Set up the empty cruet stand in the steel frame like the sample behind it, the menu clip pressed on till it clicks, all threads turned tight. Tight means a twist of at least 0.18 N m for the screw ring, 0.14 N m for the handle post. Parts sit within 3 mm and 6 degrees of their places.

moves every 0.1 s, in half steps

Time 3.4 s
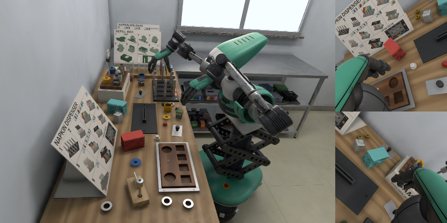C532 R497627562500600500404499473096t515488623i521606624m504606625r487607622l472604602e538619643 L540629480500600500596500527096t515512623i521394624m504394625r487393622l472396602e610614424

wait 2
Ri501500500r500489501l500498501
Ri502500500m501500500r500458494l502476507
Ri502500500m502500500r502437467l506446496
Rm502500500r503451448l507440468
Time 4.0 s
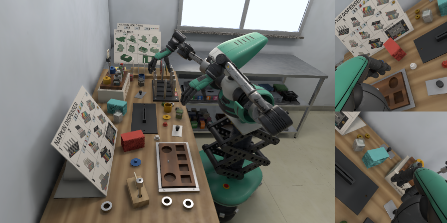C532 R497627562500600500404499473096t515488623i523605624m505606625r488561612l474575609e538619643 L540629480500600500596500527096t515512623i521394624m504394625r487393622l472396602e610614424

Rl505463455
Rl501490466
Rl500500486
Rr500500498l500502495
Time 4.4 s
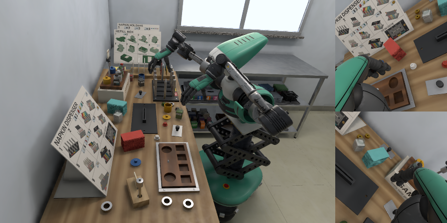C532 R497627562500600500404499473096t515488623i523606624m506606625r490540571l478538563e538619643 L540629480500600500596500527096t515512623i521394624m504394625r487393622l472396602e610614424

Rr500501496l500501497
R504502497497500496500
R507506491493498493500r500500498
R510510485488496489500r500500499
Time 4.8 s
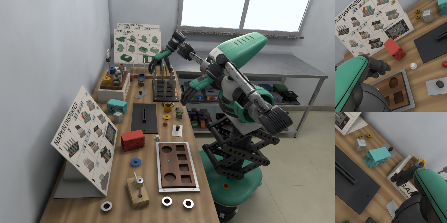C532 R498627561502600497404501473096t515488623i523606624m506606625r490540567l478539560e538620643 L540629480500600500596500527096t515512623i521394624m504394625r487393622l472396602e610614424

R515512480486496484500
R521514475481496476500
R524514470474496471500
R530514466469496468500
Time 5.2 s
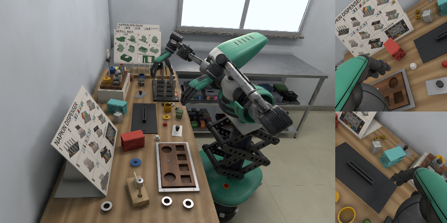C532 R501630557515598487405510469096t515488623i523606624m506606625r490540566l478539560e537622644 L540629480500600500596500527096t515512623i521394624m504394625r487393622l472396602e610614424

R535510463467498462500e504514512
R539502458462498455500
R541490458457500449500 L502498500
R541480458454502444500
